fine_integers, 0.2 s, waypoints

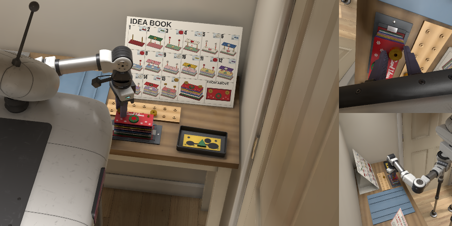R 659 -173 88, 0 0 -100, 87 48 0, 32. Base. Camera -738 -356 1434, 72 1 -69, 8 -99 7
65868,-17303,8783,-15945,-27059,-13,3169,0,0,0

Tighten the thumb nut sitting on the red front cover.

65880,-17301,8790,-14619,-27799,-14,3169,-3,10,1
